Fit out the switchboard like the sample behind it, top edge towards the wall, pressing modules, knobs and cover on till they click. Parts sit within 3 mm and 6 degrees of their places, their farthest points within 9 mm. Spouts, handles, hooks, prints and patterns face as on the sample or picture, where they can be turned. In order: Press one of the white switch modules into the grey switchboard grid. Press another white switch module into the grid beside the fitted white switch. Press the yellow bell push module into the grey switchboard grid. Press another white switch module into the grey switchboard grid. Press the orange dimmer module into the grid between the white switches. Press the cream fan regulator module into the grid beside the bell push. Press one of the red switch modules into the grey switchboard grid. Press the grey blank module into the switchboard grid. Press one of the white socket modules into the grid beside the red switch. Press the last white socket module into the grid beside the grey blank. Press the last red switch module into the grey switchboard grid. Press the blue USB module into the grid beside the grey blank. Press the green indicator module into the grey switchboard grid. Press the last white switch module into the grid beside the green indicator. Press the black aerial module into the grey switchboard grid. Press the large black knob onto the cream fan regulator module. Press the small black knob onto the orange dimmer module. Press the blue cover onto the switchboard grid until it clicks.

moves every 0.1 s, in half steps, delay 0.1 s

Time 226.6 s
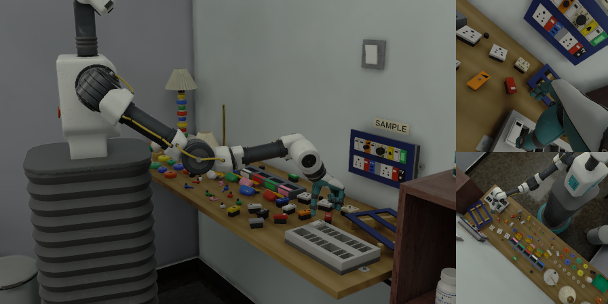C516 R572652615500600500585500553080t514499624i524594625m506594626r490540566l479539560e473606599

R407492473500504500500
R400494471
R395496471500504500500
R393498469
R397498470501502502500
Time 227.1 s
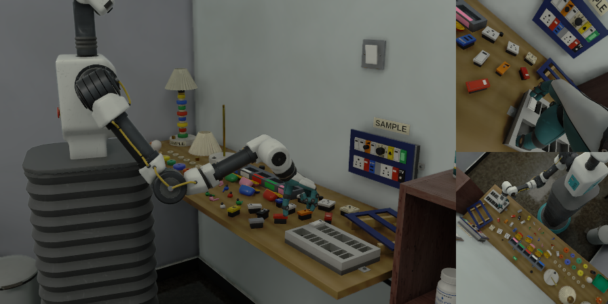C516 R548650608501600499586499551079t515499624i524594625m506594626r490540566l479539560e452624588

R404498472501502502500
R420498478501504502500
R439498485
R464496492
R484498496
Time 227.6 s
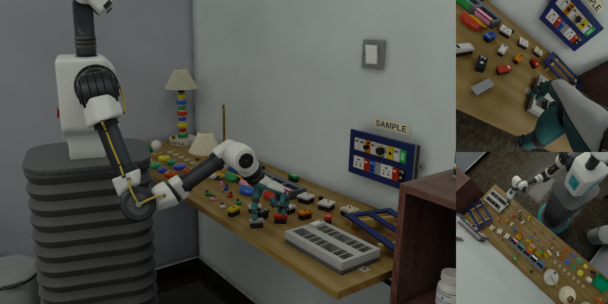C516 R526650602501600500587499549079t515499624i524594625m506594626r490540566l479539560e434631574

R496498501
hold
hold
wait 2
R501498502
hold
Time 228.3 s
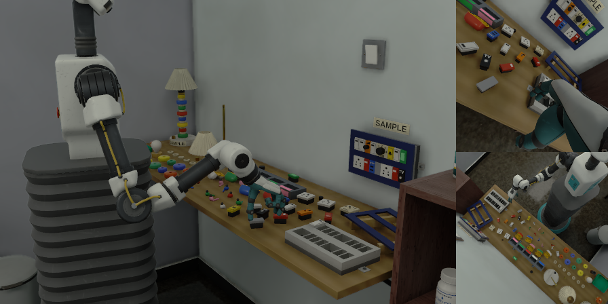C516 R525650601500600500587500549079t515499624i524594625m506594626r490540566l479539560e432631572

hold
hold
B500500501
B501502505
B503506514
B505510524
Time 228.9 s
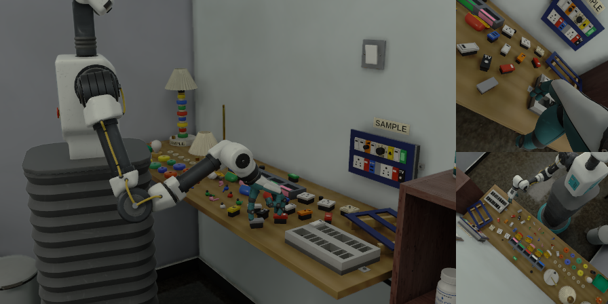C516 R525650602500600500587500550079t515499624i524594625m506594626r490540566l479539560e433631573

B506514534
B508518543
B510521551
B511524558
B512527565
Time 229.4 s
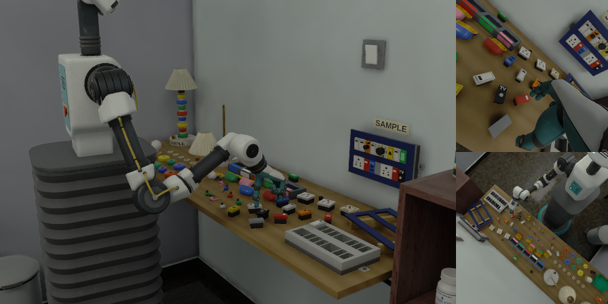C516 R530650633500600500578500562079t515499624i524594625m506594626r490540566l479539560e442631588

B512530570
B513531574
B514533578
B514534582
B514535583
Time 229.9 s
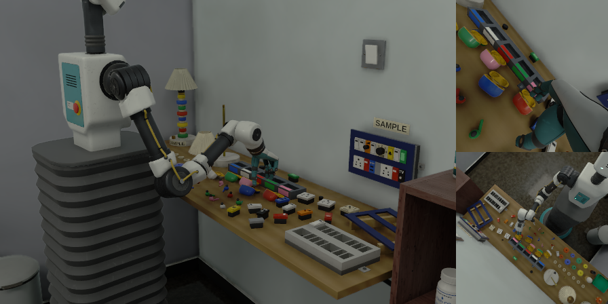C516 R527650689500600500559500581079t515499624i524594625m506594626r490540566l479539560e454631620

B514534582
B514534582
R498496499 B514533580
B513532576
B513530570
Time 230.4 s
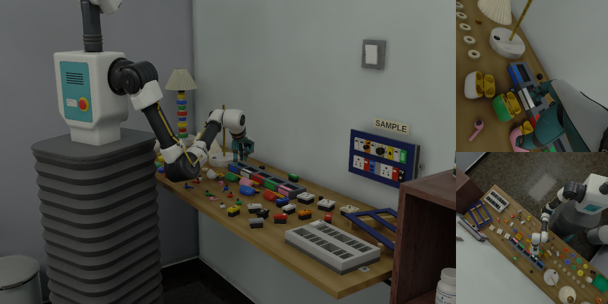C516 R506650746500600500532500595079t515499624i524594625m506594626r490540566l479539560e457631659

B512527566
B511524559
B509521551
B508518543
B506514535
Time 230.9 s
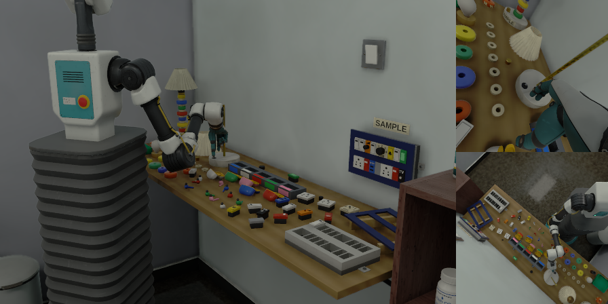C516 R480651783500600500510500600079t515499624i524594625m506594626r490540566l479539560e451631688

B505511526
B503507516
hold
hold
hold
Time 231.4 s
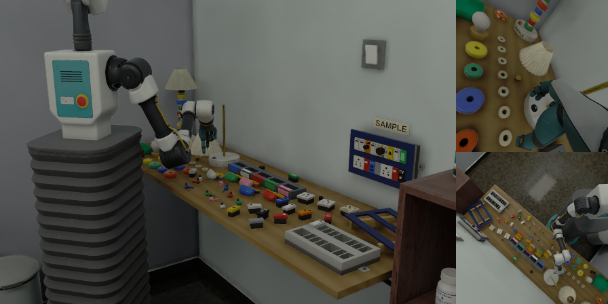C516 R470650793500600500503500600079t515499624i524594625m506594626r490540566l479539560e447631698

R490498480500504500500 B500500501
R478498461500506500500
R466500435500510500500
R463500417500514500500
R463506409500514500500
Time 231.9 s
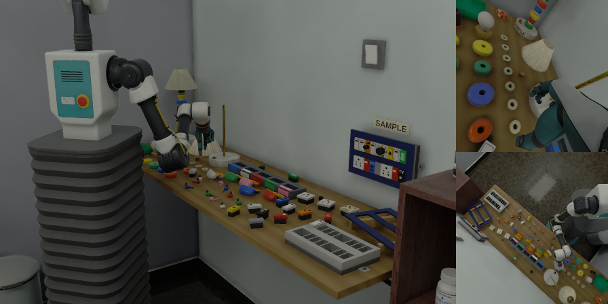C516 R466651783500600500508500600079t515499624i524594625m506594626r490540566l479539560e446632690

R464512415500514500500
R470528434500510500500
R478540454500508500500
R487534477
R494520493
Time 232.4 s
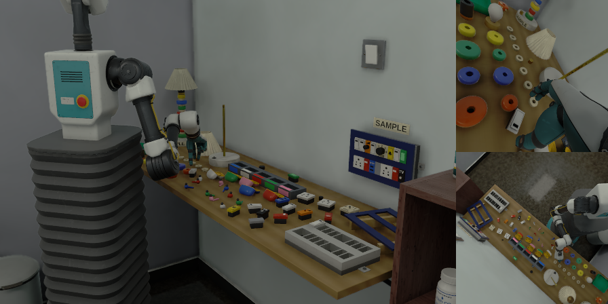C516 R459657766500600501518499598079t515499624i524594625m506594626r490540566l479539560e439632668

hold
hold
hold
hold
R496512507
R495528510
